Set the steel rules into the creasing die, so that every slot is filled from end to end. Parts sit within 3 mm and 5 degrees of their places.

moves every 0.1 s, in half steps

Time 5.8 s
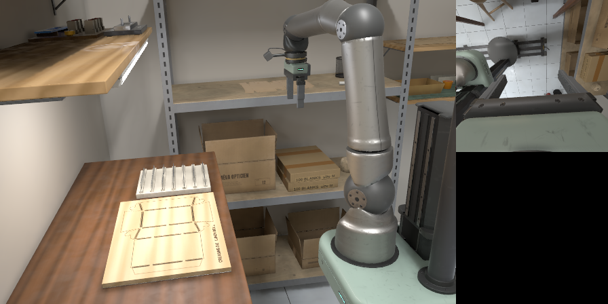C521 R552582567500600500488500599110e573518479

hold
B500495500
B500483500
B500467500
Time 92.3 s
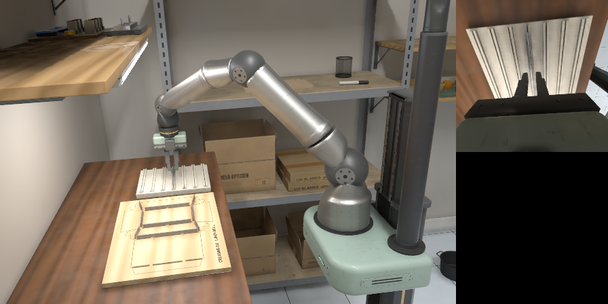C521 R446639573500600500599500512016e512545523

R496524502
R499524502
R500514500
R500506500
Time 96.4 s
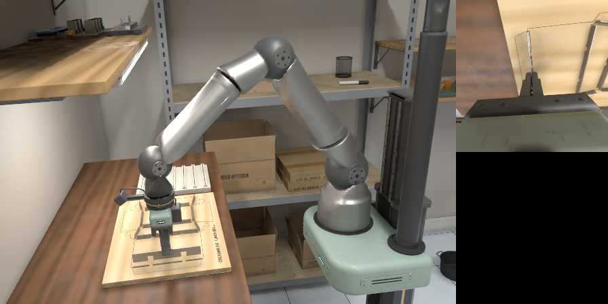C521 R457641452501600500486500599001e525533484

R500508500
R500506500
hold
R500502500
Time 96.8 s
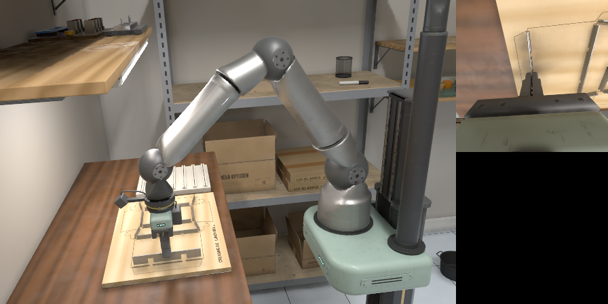C521 R457642452500600500486500599001e525533483

R500502500
hold
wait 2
R500500500
R500502500499500502500
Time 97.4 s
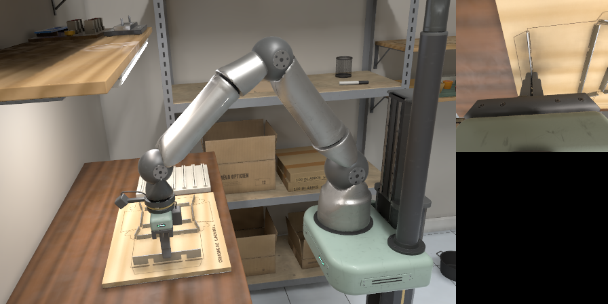C521 R457643452500600500486500599001e524533483

R500504500
R500504500
R500506500
R500508500
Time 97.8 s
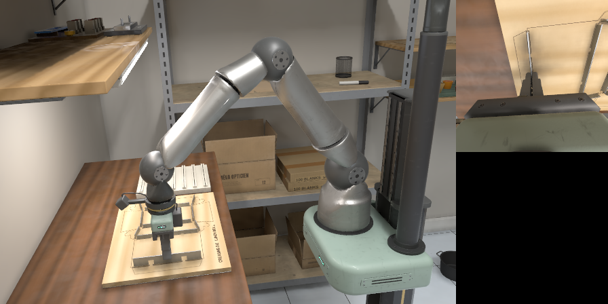C521 R457644452500600499486501599001e524533483

R500510500
R500512500
R500512500
R500512500
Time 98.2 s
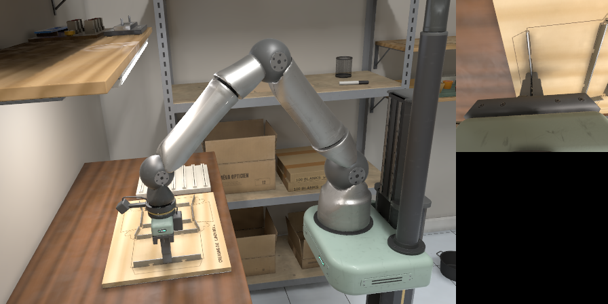C521 R457646452500600499486501599001e523534483

R500508500
hold
hold
R500500500502500501514
hold
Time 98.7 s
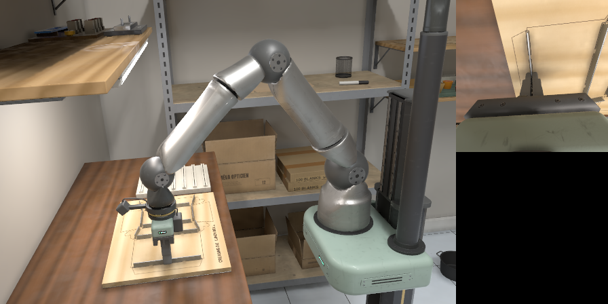C521 R457647452499600500486500599008e523534483

R500500500500500500500
hold
hold
hold
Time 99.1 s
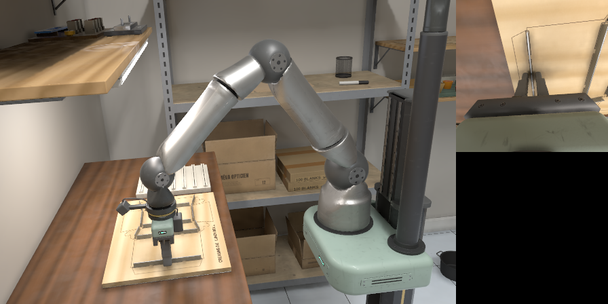C521 R457647452499600500486500599016e523534483

R500488500
R502472501
R506456502
R514448505500500500524
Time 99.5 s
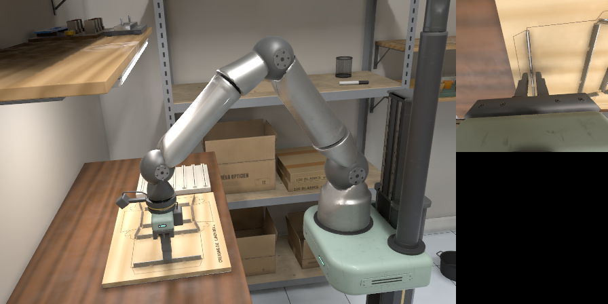C521 R457642452499600500486500599016e526532484

R530440510
R550436517
R569436524
R582442531
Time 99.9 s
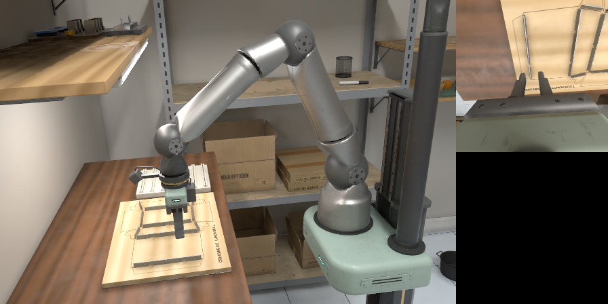C521 R468628456499600500486500599039e540524488

R589448534
R588454533
R579464528
R567472524
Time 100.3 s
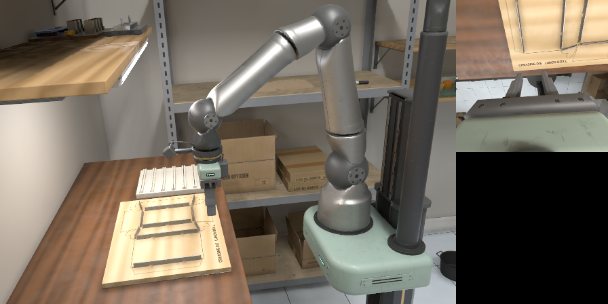C521 R486618463499600500486500599040e561517494

R549482518
R532490511
R515496503
R504498501
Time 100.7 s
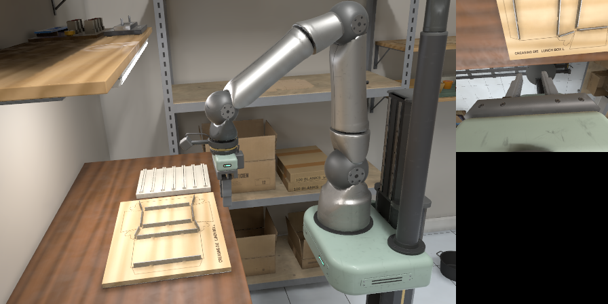C521 R494615466499600500486500599040e570516496

hold
hold
hold
hold
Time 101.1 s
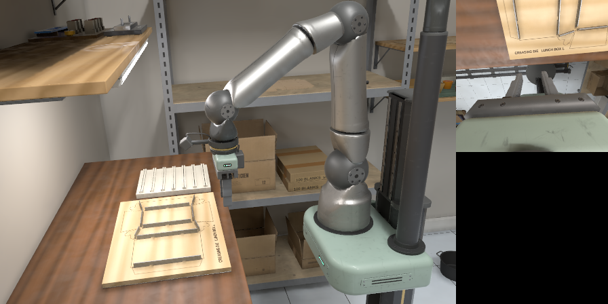C521 R494615466499600500486500599040e570516496

hold
hold
hold
hold
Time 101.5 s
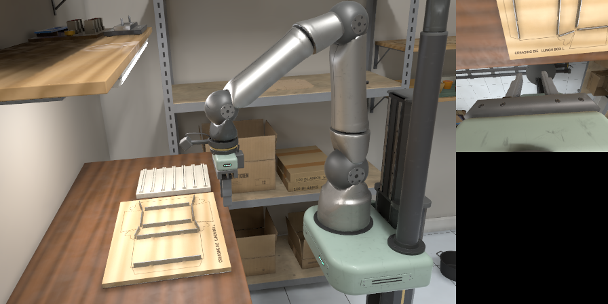C521 R494615466499600500486500599040e570516496

done
